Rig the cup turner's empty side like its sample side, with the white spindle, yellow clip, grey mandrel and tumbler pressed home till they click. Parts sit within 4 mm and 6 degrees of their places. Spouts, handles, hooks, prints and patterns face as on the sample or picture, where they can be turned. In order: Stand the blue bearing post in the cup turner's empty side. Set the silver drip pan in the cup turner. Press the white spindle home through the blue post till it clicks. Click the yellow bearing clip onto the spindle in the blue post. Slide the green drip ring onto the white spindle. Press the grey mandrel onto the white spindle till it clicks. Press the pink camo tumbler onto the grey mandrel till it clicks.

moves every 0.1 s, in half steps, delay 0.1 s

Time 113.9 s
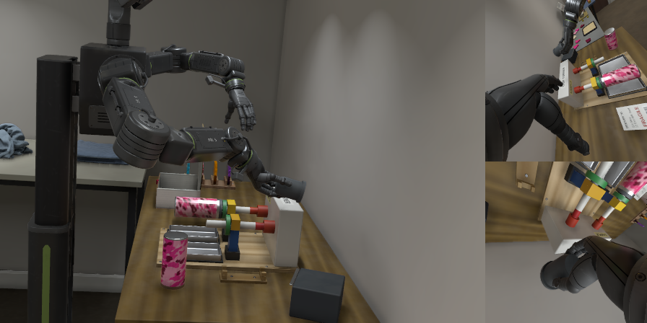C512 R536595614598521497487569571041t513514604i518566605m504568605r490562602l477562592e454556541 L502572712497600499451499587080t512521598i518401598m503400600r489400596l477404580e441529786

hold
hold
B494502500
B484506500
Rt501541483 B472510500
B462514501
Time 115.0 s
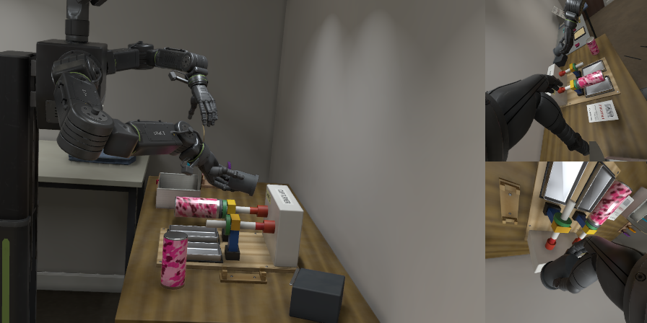C512 R503595620598521498487569571041t512514604i518566605m504568605r490562602l477562592e424556547 L468572718497600499451499587080t512521598i518401598m503400600r489400596l477404580e410529791

B441521501
B445520501
B451518500
B460515500
B470510500
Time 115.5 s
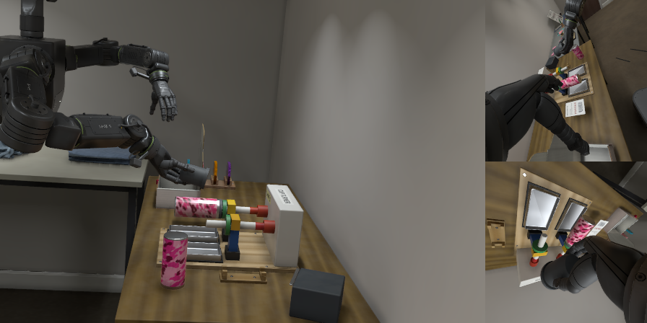C512 R471594627598521498487570571041t512514604i518566605m504568605r490562602l477562592e393556553 L436572724497600499451499587080t512521598i518401598m503400600r489400596l477404580e378529797

B481506501
hold
hold
hold
hold
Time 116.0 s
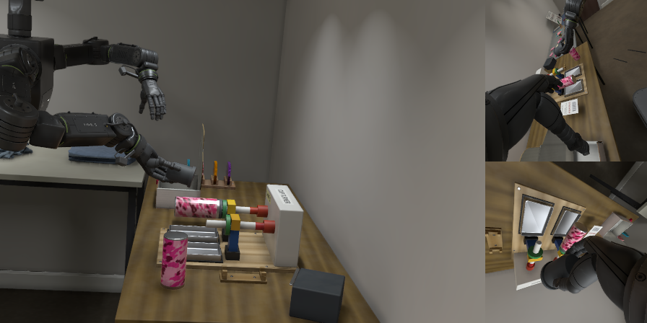C512 R465595628598521498486569571041t512514604i518566605m504568605r490562602l477562592e384556554 L430572725497600499451499587080t512521598i518401598m503400600r489400596l477404580e369529799

hold
hold
hold
hold
hold
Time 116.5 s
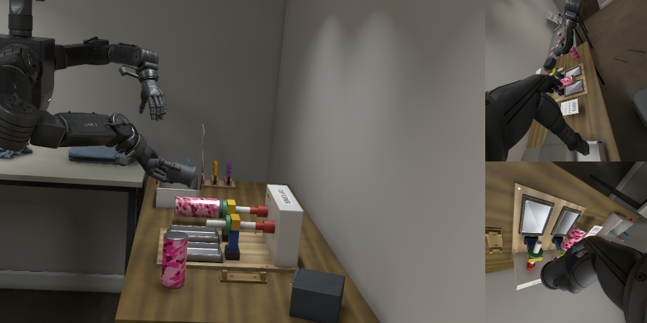C512 R465595628598521498486570571041t512514604i518566605m504568605r490562602l477562592e384556554 L430572725497600499451499587080t512521598i518401598m503400600r489400596l477404580e368529799

hold
hold
hold
R494510500
R494526500498498496500
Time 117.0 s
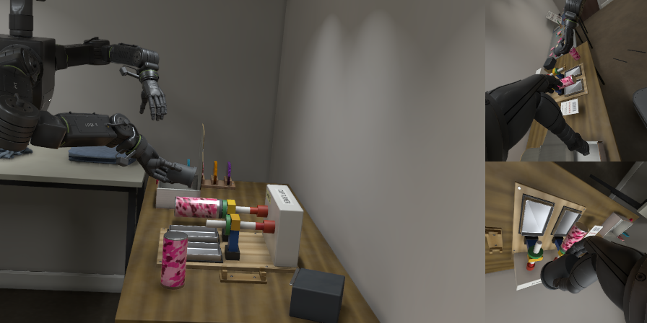C512 R465595628598521498486570571041t512514604i518566605m504568605r490562602l477562592e384556554 L430572725497600499451499587080t512521598i518401598m503400600r489400596l477404580e369529799

R494556500491494491500
R492582501485490485500
R494608502478488480500
R498620502474486478500
R512618505472486478500
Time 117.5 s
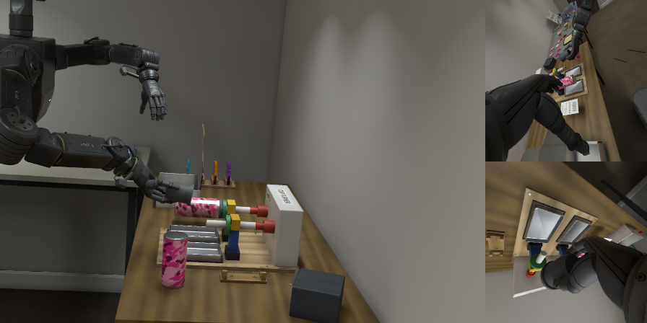C512 R465611628599511502490577563041t512514604i518566605m504568605r490562602l477562592e382564556 L430572725497600499451499587080t512521598i518401598m503400600r489400596l477404580e369529799

R527606506474486480500
R537576507483490485500
R539546507489494491500
R531520506
R518506503
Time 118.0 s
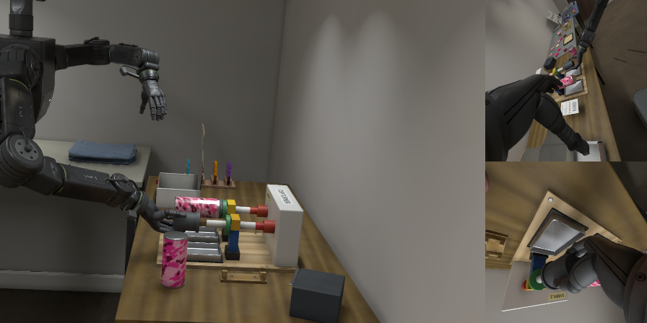C512 R472629629600500510495586550041t512514604i518566605m504568605r490562602l477562592e382579565 L430572725497600499451499587080t512521598i518401598m503400600r489400596l477404580e369529799

hold
R502498500
R500498500
hold
hold
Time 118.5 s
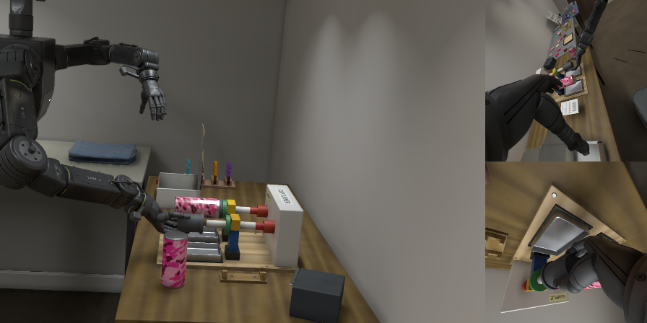C512 R474629630600500510495587550041t512514604i518566605m504568605r490562602l477562592e383580567 L430572725497600499451499587080t512521598i518401598m503400600r489400596l477404580e369529799

hold
R500498498
R504496498500498500500
R508496497
R510498499
R510498501
R510498501
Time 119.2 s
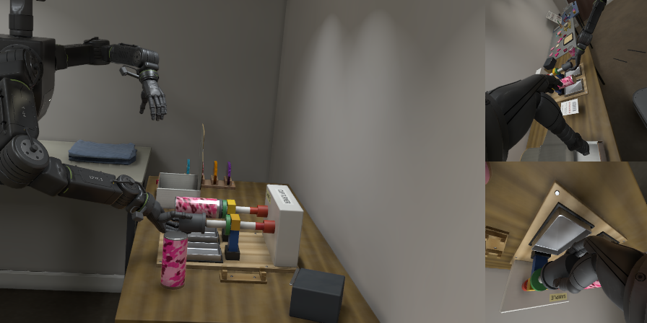C512 R475629629599500510495587550041t512514604i518566605m504568605r490562602l477562592e384580567 L430572725497600499451499587080t512521598i518401598m503400600r489400596l477404580e369529799

R508498501
R510498501
hold
hold
R500500500t503541484r501493498
